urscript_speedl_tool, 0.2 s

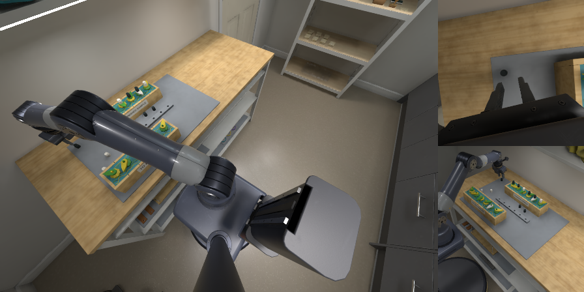R -685 595 354, -29 95 13, 43 1 90, 33. Base. Camera 674, 0 88 47, 100 0 0

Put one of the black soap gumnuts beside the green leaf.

speedl(in_tool([0.066, -0.065, 0.104, 0.03, 0.04, -0.18]), a=5)
rq_move(178)
set_base([0.000, 0.000, 0.00])
